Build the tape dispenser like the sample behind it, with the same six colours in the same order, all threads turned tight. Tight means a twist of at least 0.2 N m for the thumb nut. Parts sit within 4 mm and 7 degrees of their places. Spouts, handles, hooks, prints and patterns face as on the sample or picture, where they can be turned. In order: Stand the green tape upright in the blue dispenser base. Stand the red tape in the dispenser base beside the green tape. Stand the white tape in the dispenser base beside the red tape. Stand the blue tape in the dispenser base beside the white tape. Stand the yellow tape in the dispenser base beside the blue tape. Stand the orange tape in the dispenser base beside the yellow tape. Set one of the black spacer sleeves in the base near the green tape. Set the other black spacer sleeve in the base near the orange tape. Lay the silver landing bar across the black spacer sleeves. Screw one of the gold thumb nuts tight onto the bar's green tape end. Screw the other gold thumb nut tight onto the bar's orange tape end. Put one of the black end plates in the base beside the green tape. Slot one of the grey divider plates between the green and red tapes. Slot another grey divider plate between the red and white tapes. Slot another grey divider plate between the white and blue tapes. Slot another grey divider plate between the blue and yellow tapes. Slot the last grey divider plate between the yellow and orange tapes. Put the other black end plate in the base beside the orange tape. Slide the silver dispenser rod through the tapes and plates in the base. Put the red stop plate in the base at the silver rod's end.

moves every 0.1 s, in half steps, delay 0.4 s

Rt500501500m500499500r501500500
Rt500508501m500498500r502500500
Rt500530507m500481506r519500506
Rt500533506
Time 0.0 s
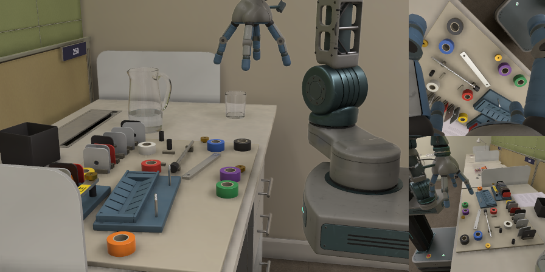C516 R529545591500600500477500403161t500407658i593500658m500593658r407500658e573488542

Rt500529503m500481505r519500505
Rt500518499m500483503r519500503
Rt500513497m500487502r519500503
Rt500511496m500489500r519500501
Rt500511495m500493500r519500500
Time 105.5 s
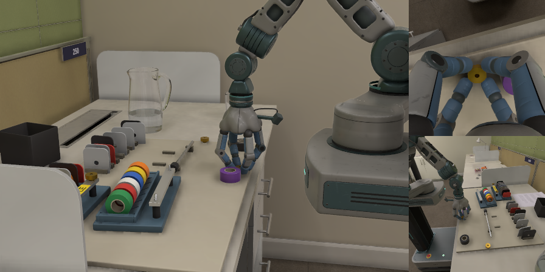C516 R520609562500600500406500467024t500479658i521500658m500522658r478500658e562486549

Rt500508497i487500494m500487494r512500495
hold
R498476496500498500500t500508496i486500493m500486493r513500494
R494432492500492500500t500509496e540470481
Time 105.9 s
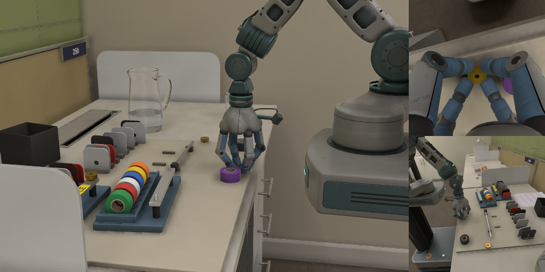C516 R520609562500600500406500467021t500481657i519500657m500521657r480500656e562486549

R486410478500474500500
R475418457500452500500i485500493m500485493r514500493
R461446441502434499500t500510495i483500492m500483492r516500492
R457476431502424499500
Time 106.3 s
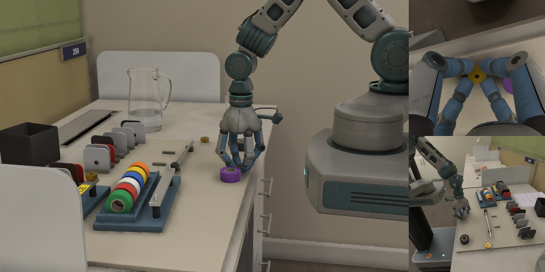C516 R520607562500600500406500467021t500481657i519500657m500520657r480500657e563485548

R456494430499420498500
R456500430499420498500
R454500430500420500500e464510478
R456500430500420500500e468510477
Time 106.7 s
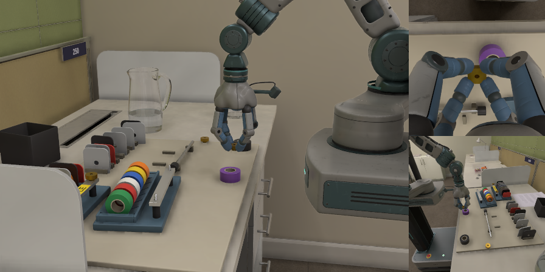C516 R515591554500600500421500439020t500481657i519500657m500520657r480500656e568478543

R458500429498420501500
R454500430498420501500
R454500430500422500500
R457500431500422500500
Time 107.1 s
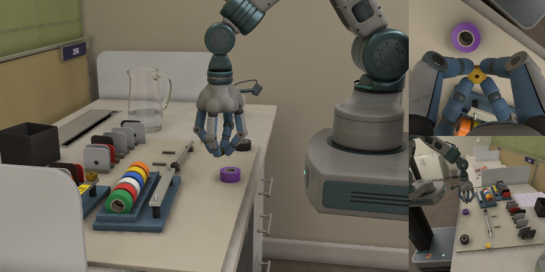C516 R506590539500600501468501405020t500481657i519500657m500520657r480500656e561479539

R457500431501420502500
R457500431499420503500e461520471
R456500430500422500500
R456500430500422500500
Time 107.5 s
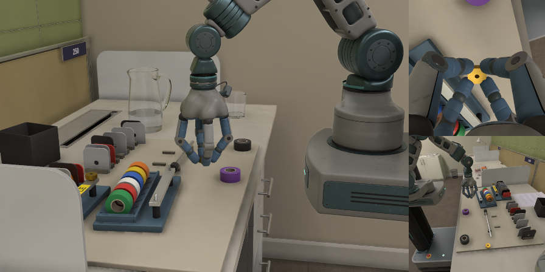C516 R496590524500600500526500403020t500481657i519500657m500520657r480500656e552481534

R454500430500420500500
R457500431498420501500
R460498434498424501500
R463500440501432502500
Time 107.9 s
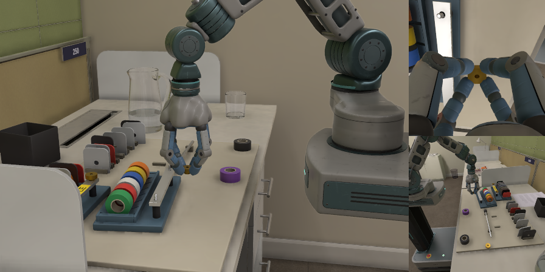C516 R487590509500600500575500434020t500481657i519500657m500520657r480500656e543484528

R469500455501448502500e474518474
R480500469498466501500
R491498484498482501500
hold
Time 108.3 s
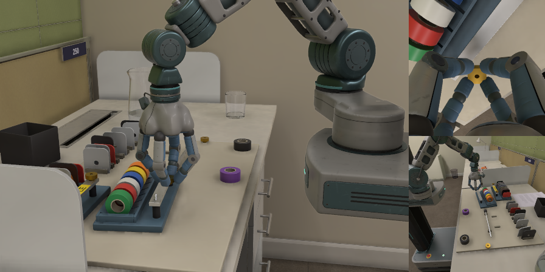C516 R478590495500600500599500486020t500481657i519500657m500520657r480500656e533487522

R499500498500498500500
R501500502
hold
R501502502
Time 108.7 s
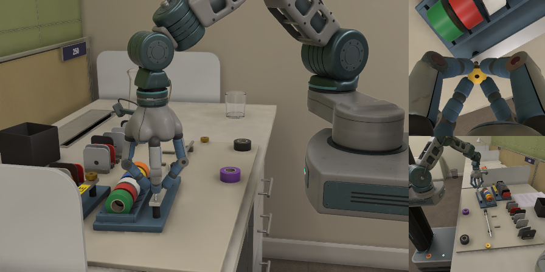C516 R473590487500600500599500514020t500481657i519500657m500520657r480500656e528490518

R501506502
R498510501499500498500
R498510501
R500508500
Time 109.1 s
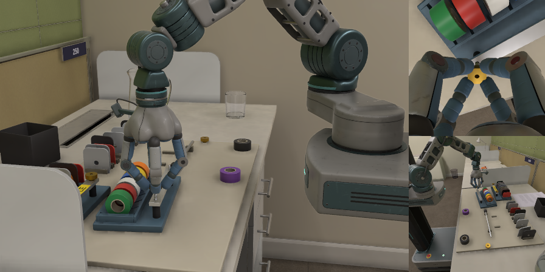C516 R473591487500600500599500515020t500481657i519500657m500520657r480500656e528490518

R502508499
R500510500
R500512500
R500510500
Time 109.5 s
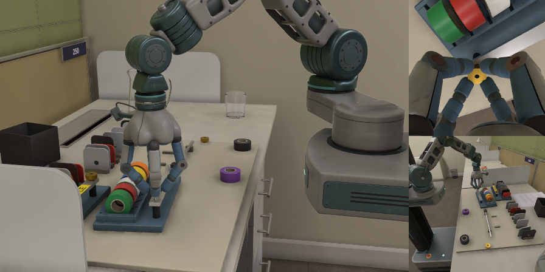C516 R473593487501600500599499515020t500481657i519500657m500520657r480500656e527491518

hold
hold
R500500500
hold
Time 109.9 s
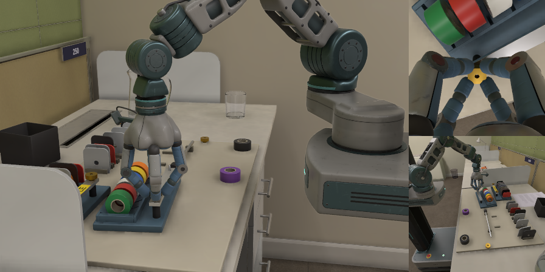C516 R473595487501600500599499515020t500481657i519500657m500520657r480500656e527491517

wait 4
R502500499500544500500
R502500499500590500500
R500500500500608500500
R500500500502610499500e502504499
R500500500502610499500
R500500500500610500500
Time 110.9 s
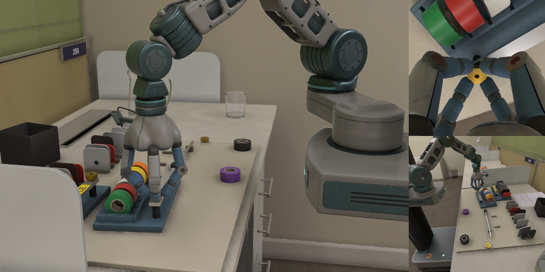C516 R473595487501600500600499504020t500481657i519500657m500520657r480500656e526491517

R500500500500610500500e503504501
R500500500500612500500
R499500498502612499500
R499500498502610499500e504508498
